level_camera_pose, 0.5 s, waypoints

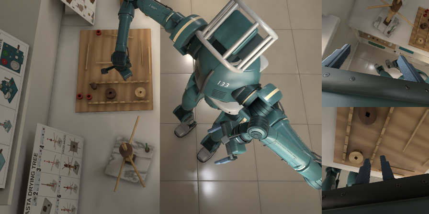R -175 1445 723, -1 99 12, -58 -11 81, 24. L 209 1140 278, -52 85 -9, -15 1 99, 110. Base. Camera 1614, 1 94 35, 100 -1 0
R456861431499599512442489581024 L552785320448585491485501599110 B500500500

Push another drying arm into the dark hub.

R436889469517599500495500600024
